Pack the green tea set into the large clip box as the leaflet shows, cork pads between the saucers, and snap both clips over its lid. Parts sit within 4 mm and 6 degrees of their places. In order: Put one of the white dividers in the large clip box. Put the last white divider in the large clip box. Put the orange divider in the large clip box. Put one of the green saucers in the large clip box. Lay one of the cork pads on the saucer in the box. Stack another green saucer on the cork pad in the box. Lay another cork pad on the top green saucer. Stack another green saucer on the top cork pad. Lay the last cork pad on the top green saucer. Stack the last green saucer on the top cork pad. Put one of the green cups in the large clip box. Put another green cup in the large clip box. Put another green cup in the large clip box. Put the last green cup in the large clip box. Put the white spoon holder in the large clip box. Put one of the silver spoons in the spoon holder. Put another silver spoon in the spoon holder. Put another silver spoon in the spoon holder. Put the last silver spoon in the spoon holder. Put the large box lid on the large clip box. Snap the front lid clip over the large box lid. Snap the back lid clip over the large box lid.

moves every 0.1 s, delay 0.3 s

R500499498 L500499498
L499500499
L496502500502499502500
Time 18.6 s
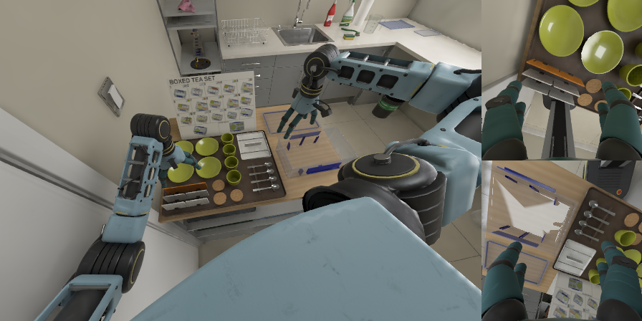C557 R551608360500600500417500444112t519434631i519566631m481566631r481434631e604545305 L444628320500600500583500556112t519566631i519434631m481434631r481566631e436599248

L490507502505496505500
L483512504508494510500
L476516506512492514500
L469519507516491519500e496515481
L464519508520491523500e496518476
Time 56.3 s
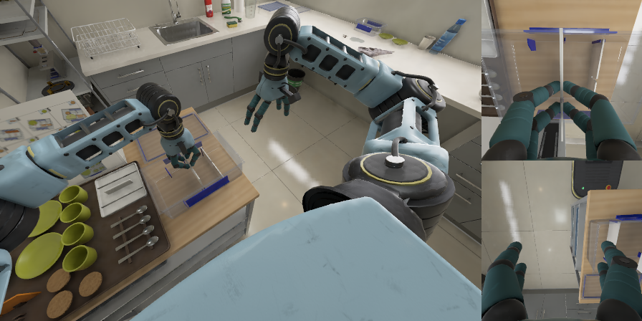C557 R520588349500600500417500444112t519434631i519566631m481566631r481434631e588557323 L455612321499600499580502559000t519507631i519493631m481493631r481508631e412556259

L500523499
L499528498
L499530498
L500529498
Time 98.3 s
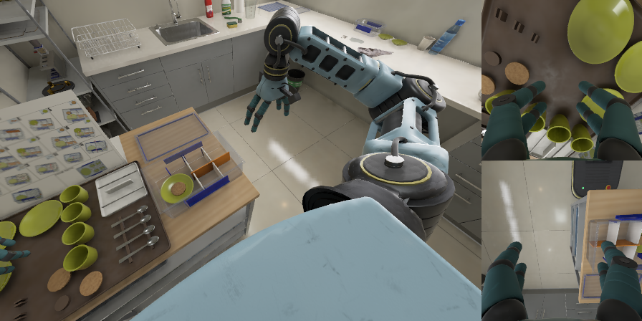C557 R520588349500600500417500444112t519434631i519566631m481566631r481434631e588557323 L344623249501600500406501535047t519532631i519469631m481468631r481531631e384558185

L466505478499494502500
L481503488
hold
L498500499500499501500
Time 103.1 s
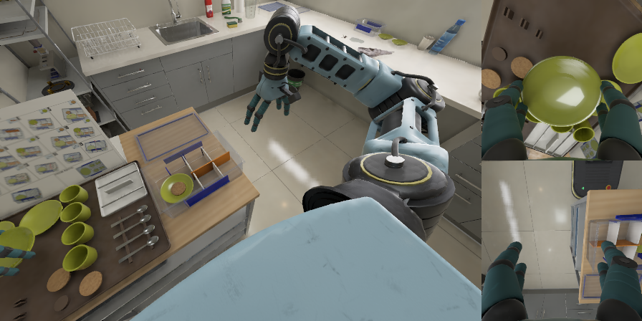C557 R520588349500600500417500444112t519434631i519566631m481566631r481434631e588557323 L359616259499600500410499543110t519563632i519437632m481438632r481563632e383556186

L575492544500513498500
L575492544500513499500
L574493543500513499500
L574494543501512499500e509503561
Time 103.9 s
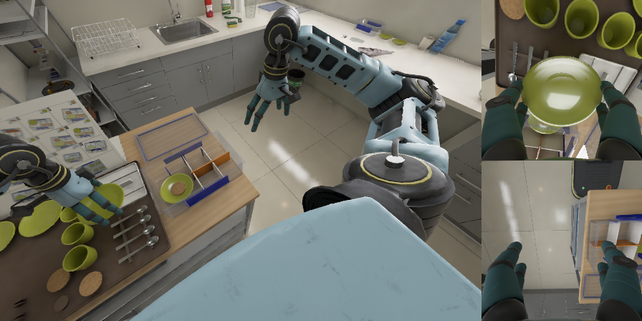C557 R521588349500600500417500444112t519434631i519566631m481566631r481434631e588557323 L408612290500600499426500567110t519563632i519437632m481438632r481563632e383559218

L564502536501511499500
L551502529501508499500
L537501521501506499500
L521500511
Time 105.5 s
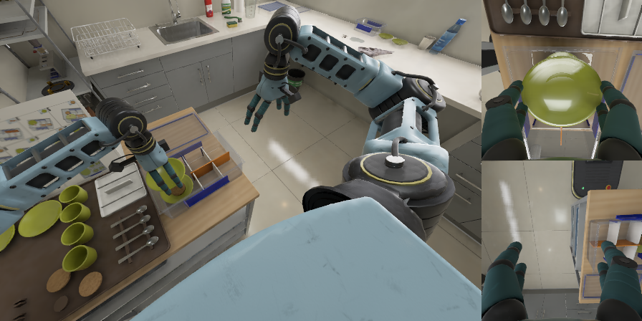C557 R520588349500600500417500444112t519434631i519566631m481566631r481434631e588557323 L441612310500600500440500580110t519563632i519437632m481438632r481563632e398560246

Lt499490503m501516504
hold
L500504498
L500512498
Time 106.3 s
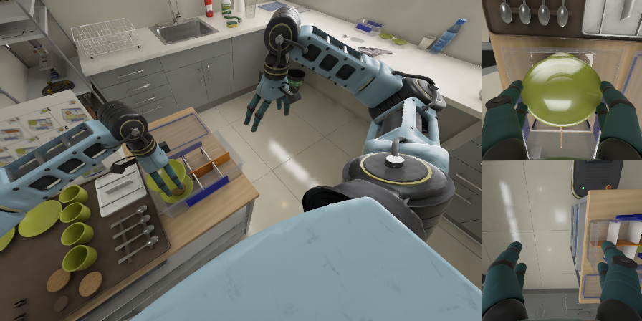C557 R520588349500600500417500444112t519434631i519566631m481566631r481434631e588557323 L440616310500600500440500580110t519563632i519437632m481438632r481563632e398562246

L500538498
L500531498
L500523498
L500517499
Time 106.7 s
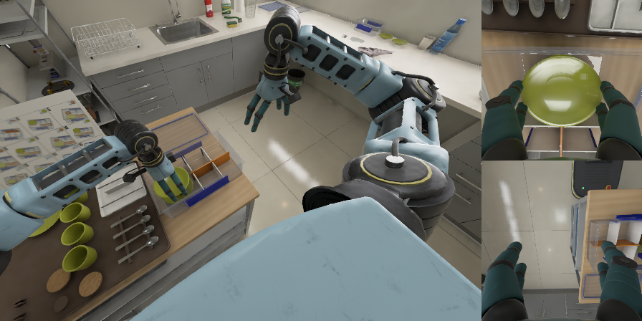C557 R520588349500600500417500444112t519434631i519566631m481566631r481434631e588557323 L440630310500600500440500580110t519563632i519437632m481438632r481563632e399568245

L500511499
hold
hold
hold
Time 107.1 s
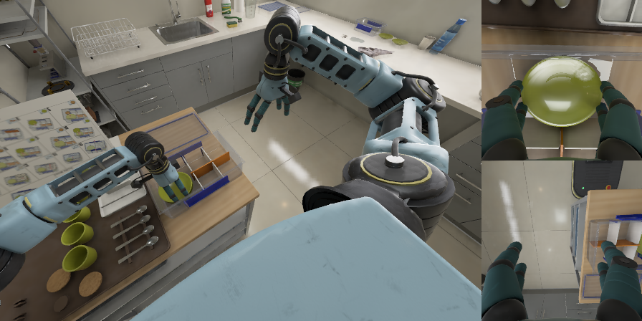C557 R520588349500600500417500444112t519434631i519566631m481566631r481434631e588557323 L440637310500600500440500580110t519563632i519437632m481438632r481563632e400571245

L500500498t500493502i500512503m500513503r500488503
Lt500498501i500504501m500504501r500496501
Lt500501500i500499500m500499500r500501500
Lt500503499i500497499m500497499r500503499
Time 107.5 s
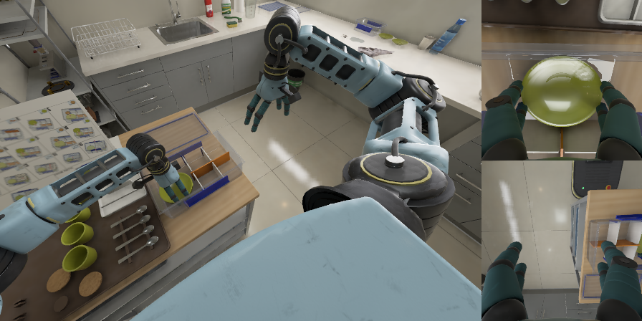C557 R520588349500600500417500444112t519434631i519566631m481566631r481434631e588557323 L440637310500600500440500580110t519563632i519437632m481438632r481563632e400571245

Lt500504498i500496498m500496498r500504498
hold
Li500497499m500497499
Lt500501499m500497499
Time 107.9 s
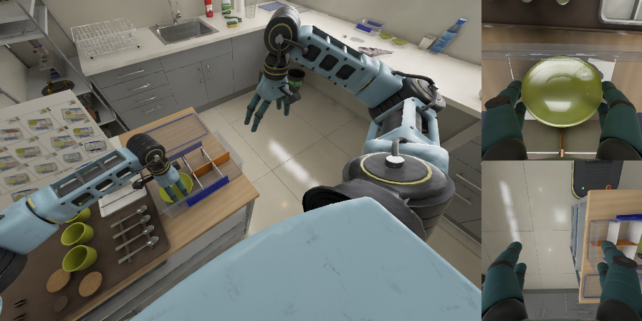C557 R520588349500600500417500444112t519434631i519566631m481566631r481434631e588557323 L440637310500600500440500580112t519566631i519434631m481435631r481567631e400571245

Lt500501499r500501499
Li500499499
L500498499t500501500r500501500
L500491499t500501500m500499499r500501500
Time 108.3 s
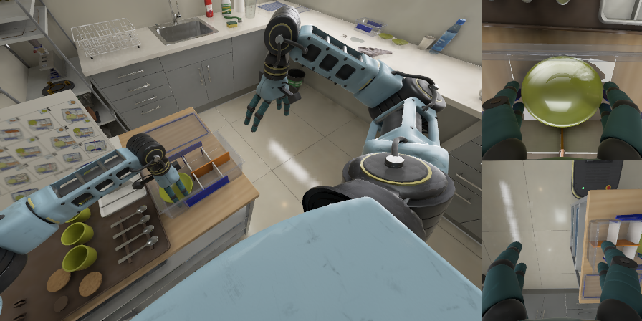C557 R520588349500600500417500444112t519434631i519566631m481566631r481434631e588557323 L440637310500600500440500580112t519569629i519431630m481431630r481569629e400571245

L500481499
L499467499
L499456498
L500448498
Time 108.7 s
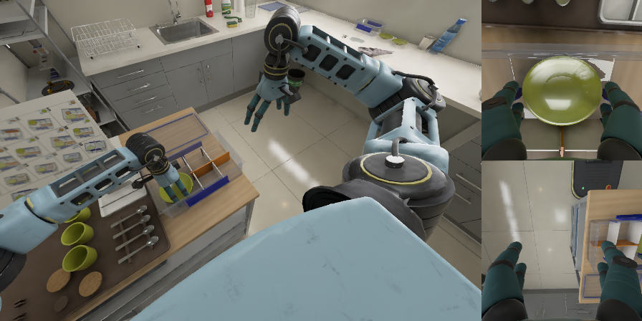C557 R520588349500600500417500444112t519434631i519566631m481566631r481434631e588557323 L440635310500600500440500580112t519570629i519430629m481431629r481570629e400570245

L499445496
L493448487499494500500
L485455476499487500500
L476473462499479500500
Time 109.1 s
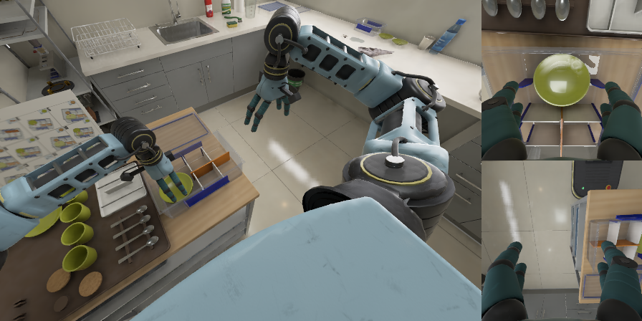C557 R520588349500600500417500444112t519434631i519566631m481566631r481434631e588557323 L440619310500600501440499580112t519570629i519430629m481430629r481570629e398564245

L470489452499474500500
L467502446499470500500
L466508444499469500500e474500443
L465510444499468500500
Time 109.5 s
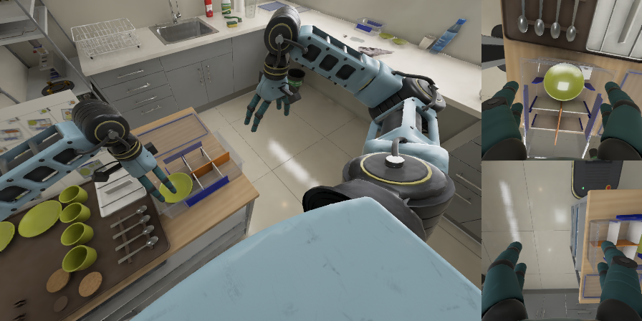C557 R520588349500600500417500444112t519434631i519566631m481566631r481434631e588557323 L434608299500600501425499566112t519570629i519430629m481430629r481570629e391560236

L465511443499468500500
L466513443499468499500
L466514443499469499500
L466515443499469499500
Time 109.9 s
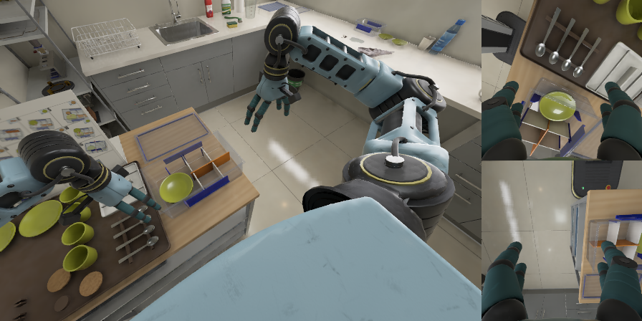C557 R521589349500600500417500444112t519434631i519566631m481566631r481434631e588557323 L423611281500600501406499535112t519570629i519430629m481430629r481570629e383560215

L465516444498468500500
L466517444498468500500
L466517445499469500500
L469515448499471500500
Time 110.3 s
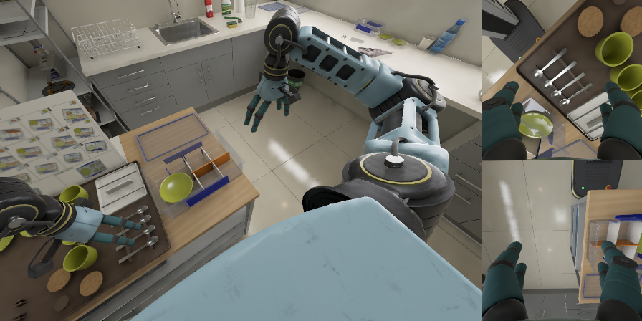C557 R520588349500600500417500444112t519434631i519566631m481566631r481434631e588557323 L411616263500600501400500499112t519570629i519430629m481430629r481570629e382559191

L472513453499474500500
L478510463499479500500
L484508473499485501500
L491504484
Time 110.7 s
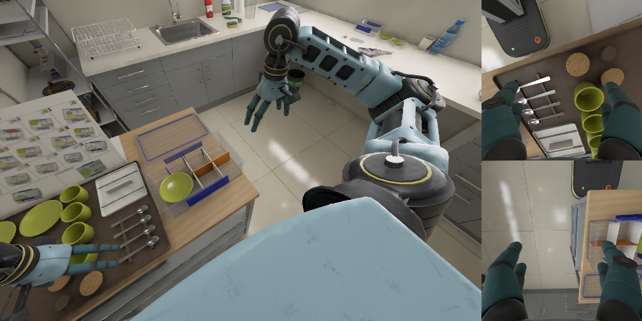C556 R520588350500600500417500444112t519434631i519566631m481566631r481434631e588558323 L401621245500600501406501465112t519570629i519430629m481430629r481570629e389553170

hold
L500500497500499500500
hold
hold
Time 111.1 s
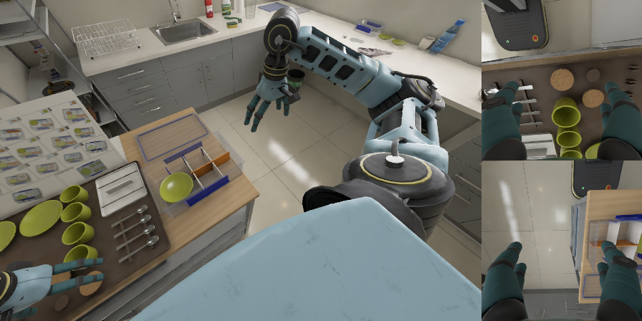C557 R520589350500600500417500444112t519434631i519566631m481566631r481434631e588558323 L397623238500600500412500453112t519570629i519430629m481430629r481570629e392551164

hold
hold
hold
L501500500
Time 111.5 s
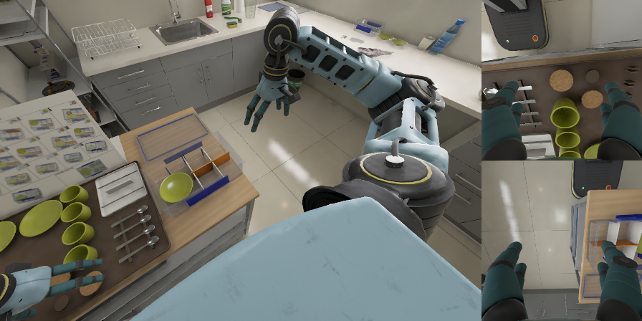C557 R520588350500600500417500444112t519434631i519566631m481566631r481434631e588558323 L397623238500600500412500453112t519570629i519430629m481430629r481570629e393550164

hold
hold
hold
L501502500t500488502i500510502m500510502r500488502
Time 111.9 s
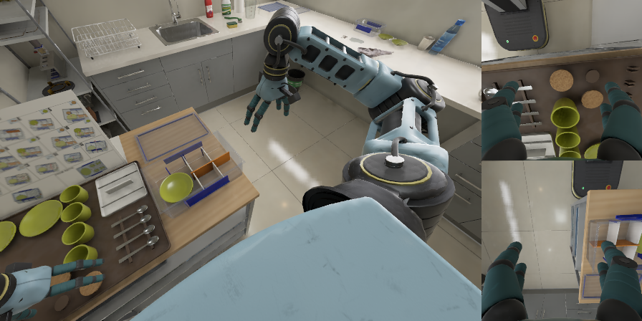C557 R520588350500600500417500444112t519434631i519566631m481566631r481434631e588558323 L397623238500600500412500453112t519570629i519430629m481430629r481570629e392551164

L500506500
L500508500t500490501i500510502m500511502
L500509499t500487500i500515501m500515501r500487500
L500510499t500488500i500514500m500514500r500487500
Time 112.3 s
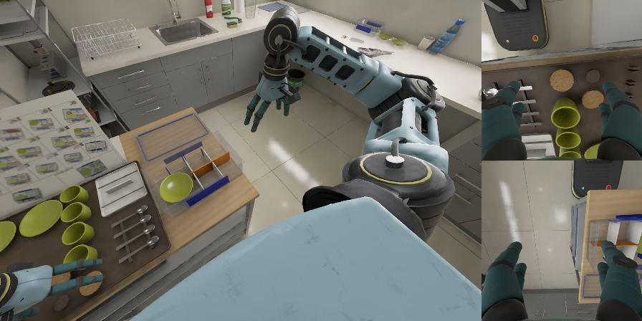C557 R520588350500600500417500444112t519434631i519566631m481566631r481434631e588558323 L397624239500600500412500453108t519561631i519437630m481437630r481562631e392551164

L500510499t500488500i500512500m500512500r500488500
L500513500t500488500i500512500m500512500r500488500
L500517500t500490500i500512500m500512500r500488500
L501524500t500496500i500507500m500506500r500494500
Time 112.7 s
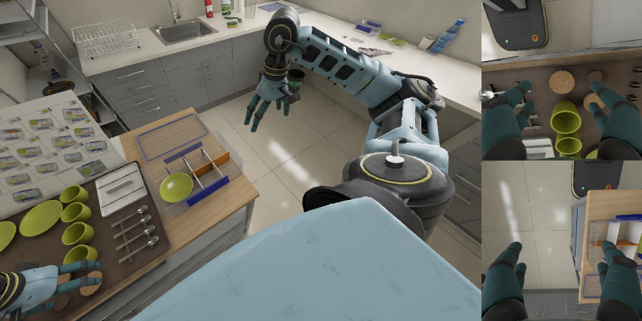C557 R520588350500600500417500444112t519434631i519566631m481566631r481434631e588558323 L397628238500600500412500453079t519546631i519452631m481452631r481548631e392551165

L501529499t500497500i500504500m500504500r500496500
L501527499t500497500i500504500m500504500r500496500
L501521499t500493499i500510499m500510499r500490499
L500512499t500498500i500504500m500504500r500496500
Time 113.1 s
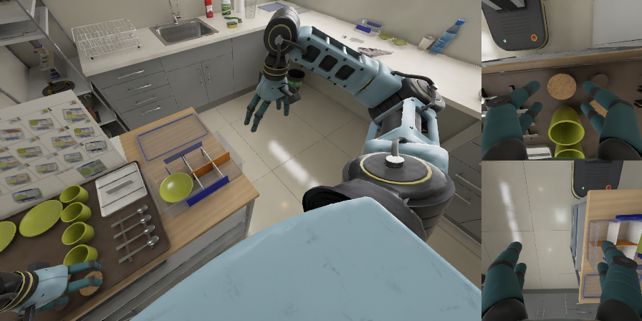C557 R520588350500600500417500444112t519434631i519566631m481566631r481434631e588558323 L396635239500600500412500453060t519538631i519461631m481461631r481539631e390553167

Lt500502500i500499500m500499500r500501500
hold
hold
L501500499
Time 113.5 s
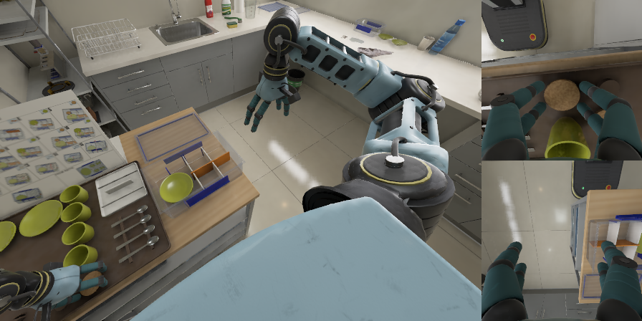C557 R520588350500600500417500444112t519434631i519566631m481566631r481434631e588558323 L397641239500600500412500453051t519534631i519467631m481467631r481533631e390555169

hold
L500501499t500488500i500512500m500512500r500488500
L500502499
Lt500495500i500504500m500504500r500496500
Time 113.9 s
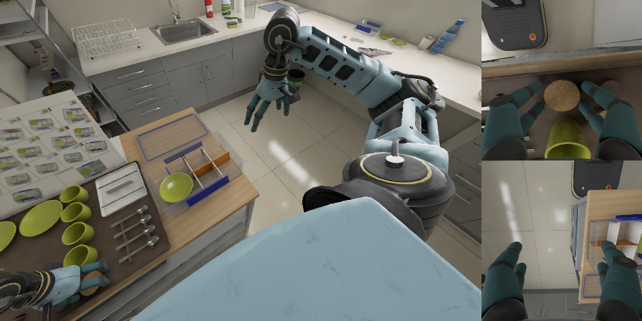C557 R520588350500600500417500444112t519434631i519566631m481566631r481434631e588558323 L397641239500600500412500453056t519536631i519464631m481464631r481536631e390555169

Lt500498499i500505499m500505499r500495499
Lt500495499i500510498m500510498r500490498
Lt500493498i500513497m500513497r500487497
hold
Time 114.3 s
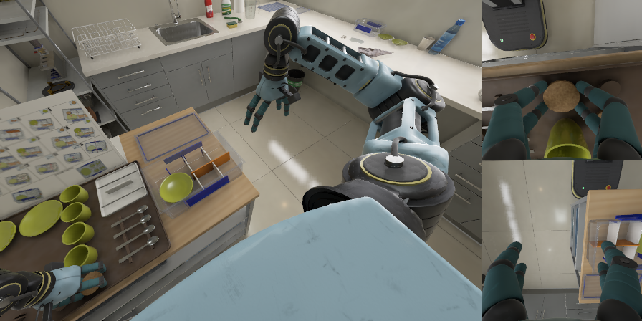C557 R520589350500600500417500444112t519434631i519566631m481566631r481434631e588558323 L396641239500600500412500453041t519528631i519471631m481471631r481528631e389555169

hold
L500497499
L500493499
L500483499
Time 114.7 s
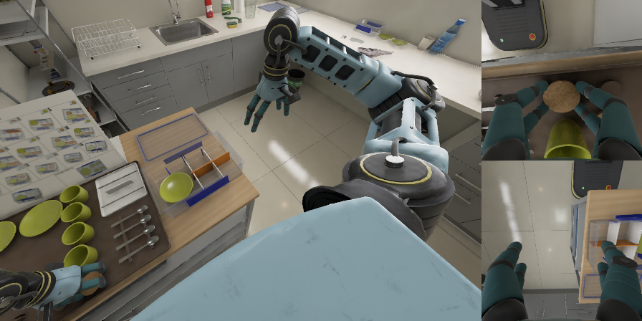C557 R520589350500600500417500444112t519434631i519566631m481566631r481434631e588558323 L396641239500600500412500453038t519527630i519473631m481473631r481527631e389555169

L501471500
L503459504500502500500
L508451511500506500500
L516454523500513500500
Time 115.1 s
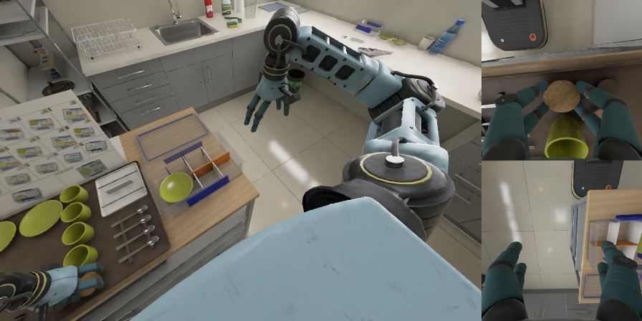C557 R520588350500600500417500444112t519434631i519566631m481566631r481434631e588558323 L397637239500600500412500453038t519527630i519473631m481473631r481527631e390554167

L525465537500522500500
L531477548499528500500e477517555
L534484554500531500500
L536486555500532500500
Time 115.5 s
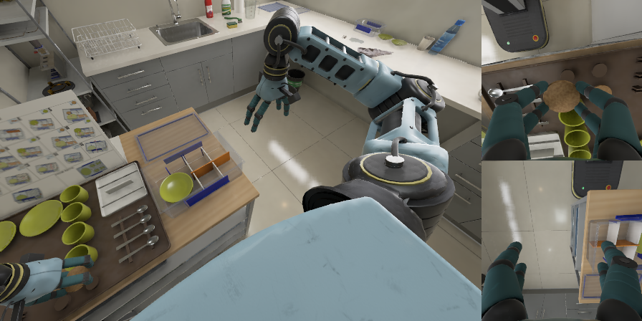C556 R520588350500600500417500444112t519434631i519566631m481566631r481434631e588558324 L400622245500600500407500464038t519527630i519473631m481473631r481527631e388554171

L537487554500532500500
L537489554501532500500
L537491555501532500500
L536493555501532500500
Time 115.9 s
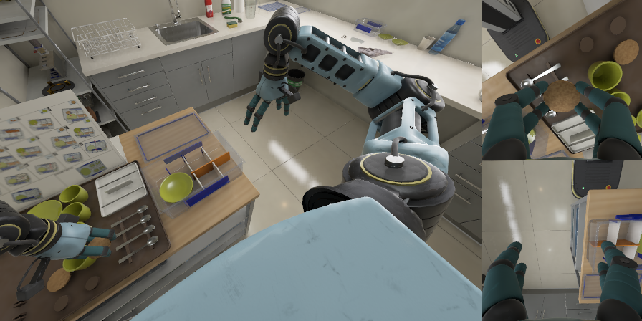C557 R520588349500600500417500444112t519434631i519566631m481566631r481434631e588557323 L412617264500600499400500500038t519527630i519473631m481473631r481527631e382559194

L536495555501532500500e515503568
L536498554501532500500e520500565
L536500554501532500500
L535501552501531500500
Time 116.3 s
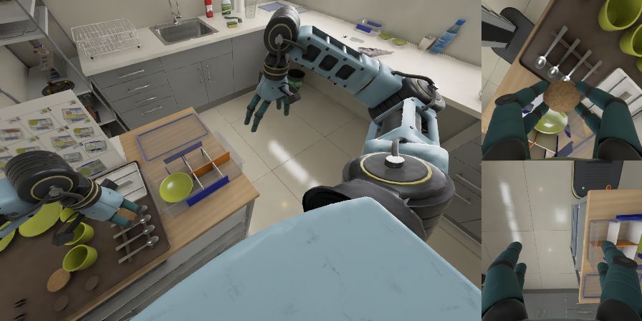C557 R520588349500600500417500444112t519434631i519566631m481566631r481434631e588557323 L424614283500600499407500537038t519527630i519473631m481473631r481527631e384562218

L532502549502529500500
L527502541502524500500
L520501531502518500500
L512501519501512500500
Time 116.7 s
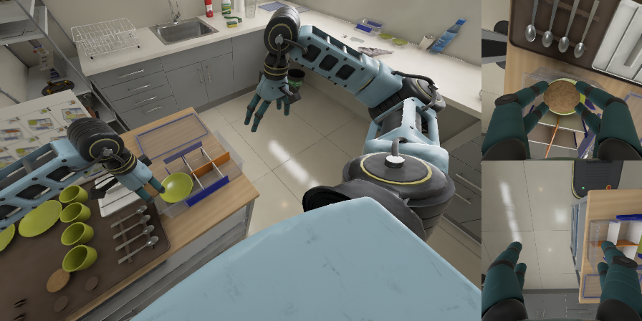C557 R520588349500600500417500444112t519434631i519566631m481566631r481434631e588557323 L435614301500600499427501568038t519527630i519473631m481473631r481527631e392562238

L506500509
hold
hold
hold
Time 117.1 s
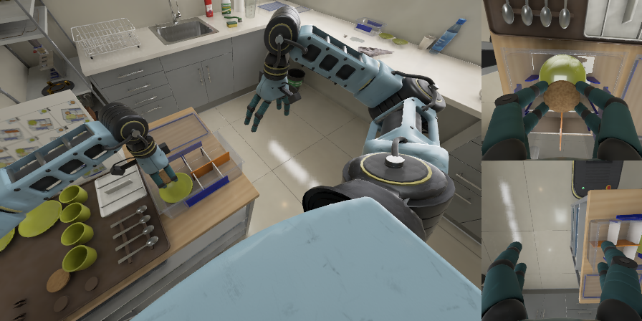C557 R520588349500600500417500444112t519434631i519566631m481566631r481434631e588557323 L440615310499600499439500580038t519527630i519473631m481473631r481527631e398561246

L499500499501500499500
hold
hold
L500507498
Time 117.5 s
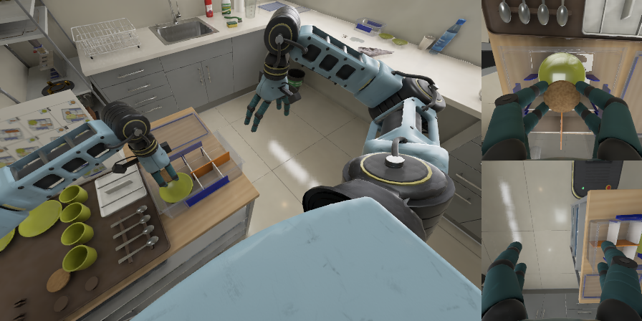C557 R520588349500600500417500444112t519434631i519566631m481566631r481434631e588557323 L441615310500600500440500580038t519527630i519473631m481473631r481527631e399561246

L500515498
L500526498
L500533499
L500537499
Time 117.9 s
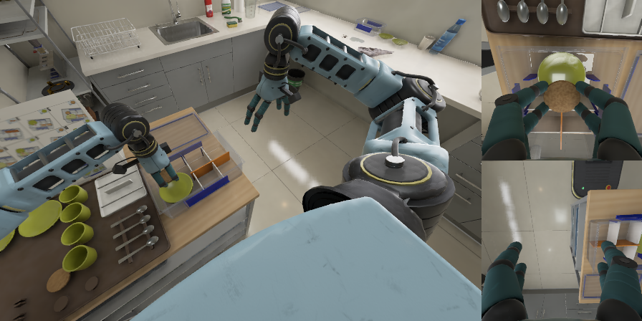C557 R520588349500600500417500444112t519434631i519566631m481566631r481434631e588557323 L441617310500600500440500580038t519527630i519473631m481473631r481527631e398562246

L499537499
L500531498
L500524498
L500517498
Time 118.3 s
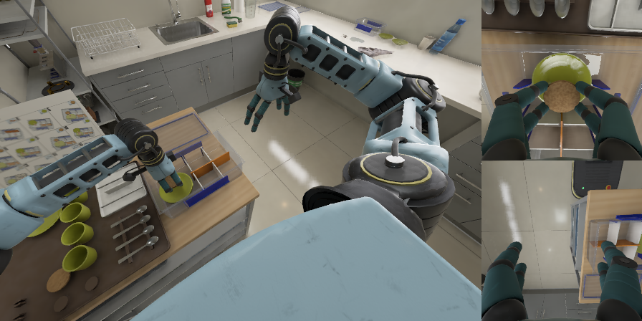C557 R520588349500600500417500444112t519434631i519566631m481566631r481434631e588557323 L441629310500600500440501580038t519527630i519473631m481473631r481527631e400568246

L500513499
hold
L499503499
hold
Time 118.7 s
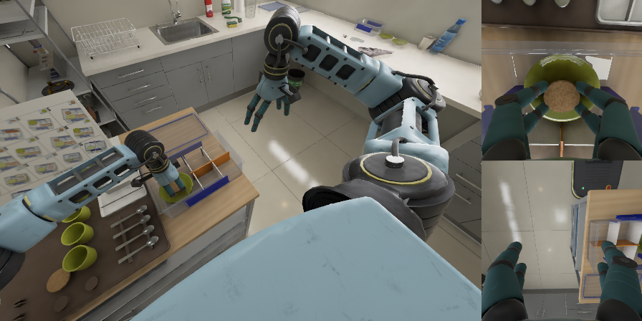C557 R520588349500600500417500444112t519434631i519566631m481566631r481434631e588557323 L441636310500600500440500580038t519527630i519473631m481473631r481527631e401571245

hold
hold
hold
hold
